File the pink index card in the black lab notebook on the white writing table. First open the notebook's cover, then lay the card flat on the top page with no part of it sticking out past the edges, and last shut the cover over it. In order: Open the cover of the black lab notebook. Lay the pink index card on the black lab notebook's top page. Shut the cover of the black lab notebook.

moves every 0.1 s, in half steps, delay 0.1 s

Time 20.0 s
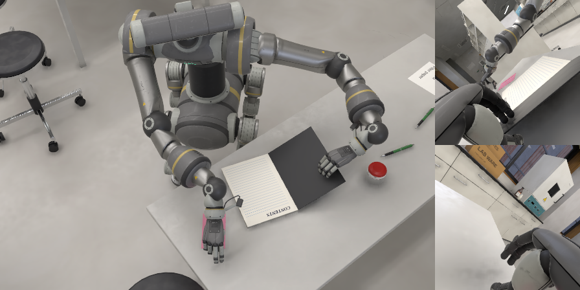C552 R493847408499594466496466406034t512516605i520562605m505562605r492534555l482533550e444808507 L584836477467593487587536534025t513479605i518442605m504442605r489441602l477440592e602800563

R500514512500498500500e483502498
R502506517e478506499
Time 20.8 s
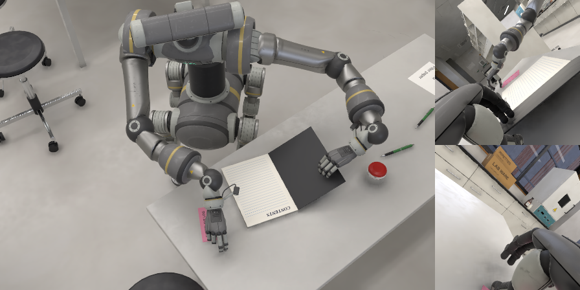C552 R497849422505594465514465407031t512519604i520562605m505562605r492534555l482533550e427810506 L584836477467593487587536534025t513479605i518442605m504442605r489441602l477440592e602799563

R505502549502474501500e451506503
R504502546500476500500t500496501e453506506
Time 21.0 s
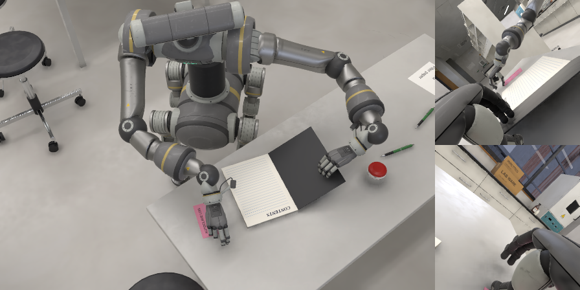C552 R497849427508594467523466409032t513518604i520562605m505562605r492534555l482533550e421811506 L584836477467593487587536534025t513479605i518442605m504442605r489441602l477440592e602799563

R500502541500478500500
R486500513500486500500t500495501
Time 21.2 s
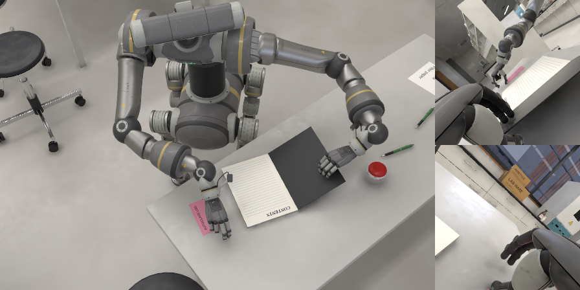C552 R497849432511594467531465411032t513518604i520562605m505562605r492534555l482533550e417811507 L584836477467593487587536534025t513479605i518442605m504442605r489441602l477440592e602799563

R474498486
R477498480
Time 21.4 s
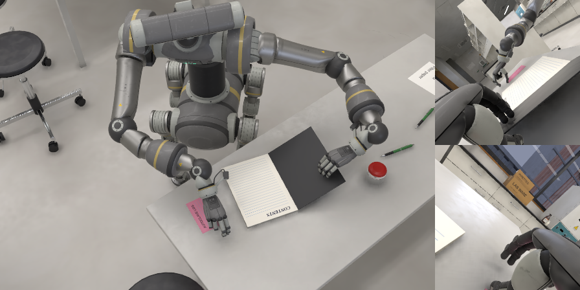C552 R496849431512594468533465412033t514517605i520562605m505562605r492534555l482533550e415811507 L584836477467593487587536534025t513479605i518442605m504442605r489441602l477440592e602799563

Rt498496500
Rt498497500
